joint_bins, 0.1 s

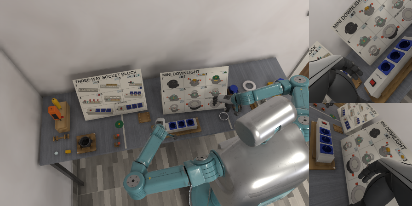R joints 76 44 -90 129 38 -69 61, 415 -86 147, 1 0 -100, 86 51 1, 67, tips 15 6 124, 21 88 125, 5 88 125. L joints 43 83 -54 131 52 -49 38, 411 303 154, 1 0 -100, -94 34 -1, 66, tips 15 -6 124, 21 -87 125, 4 -88 125. Torso joints 321. Base. Camera -141 499 1498, 47 -14 -87, -36 -93 -4

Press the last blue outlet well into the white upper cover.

132 144 126 127 147 146 96 177 128 128 128 128 128 128 128 128 128 128 128 128 128 128 128 128 175 128 128 128 128 128 128 128 128 128 128 128 128 128
